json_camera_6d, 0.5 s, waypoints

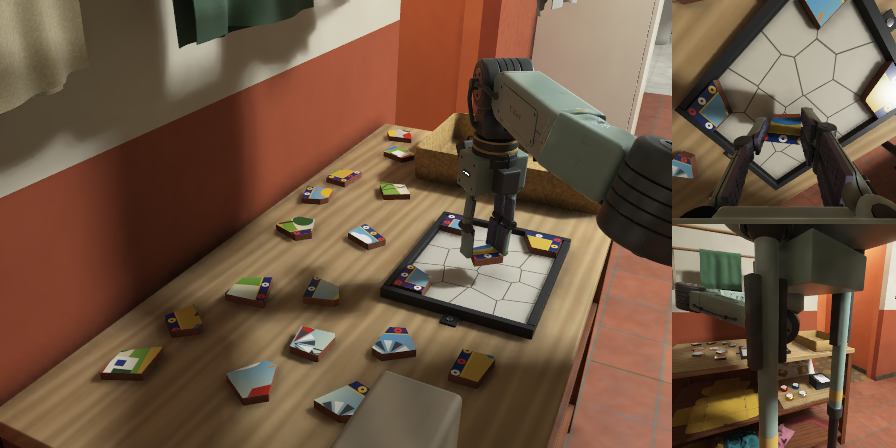R 223 28 1008, -1 88 47, 93 -16 32, 41. Base. Camera 560, 0 -88 -47
{"arm": {"position": [0.223, 0.028, 1.008], "rotation": [-0.356, -0.439, 0.825, 0.935, -0.158, 0.319], "gripper": 0.041}, "base": [0.000, 0.000, 0.000]}

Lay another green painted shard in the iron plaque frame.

{"arm": {"position": [0.293, 0.042, 1.002], "rotation": [-0.927, -0.179, 0.330, 0.376, -0.435, 0.818], "gripper": 0.031}, "base": [0.000, 0.000, 0.000]}
